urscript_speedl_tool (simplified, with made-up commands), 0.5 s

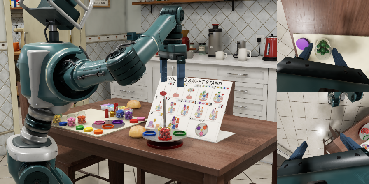R 104 204 1289, -1 100 0, -37 0 93, 110. L -475 525 2255, 0 100 1, 78 0 63, 64. Base. Camera 575, 0 18 98, 100 2 0

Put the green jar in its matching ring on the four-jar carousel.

right: speedl(in_tool([0.000, 0.000, 0.000, 0.00, 0.00, 0.00]), a=5)
right: rq_move(0)
left: speedl(in_tool([0.000, 0.000, 0.000, 0.00, 0.00, 0.00]), a=5)
left: rq_move(164)
set_base([0.000, 0.000, 0.000])
